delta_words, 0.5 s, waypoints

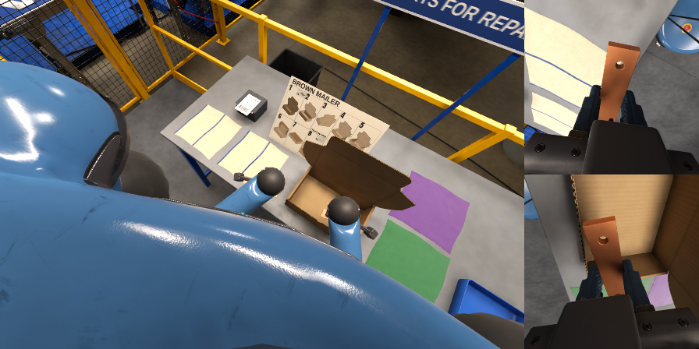R 277 726 137, 32 95 7, 41 -20 89, 30. L -2 714 259, -11 95 28, -41 21 -89, 30. Base. Camera 868, 0 92 40, 100 0 0

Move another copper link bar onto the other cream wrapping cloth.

R up 1 near 1 tipaway 0 close 30 L right 1 up 2 tipaway 0 close 30 B522644462
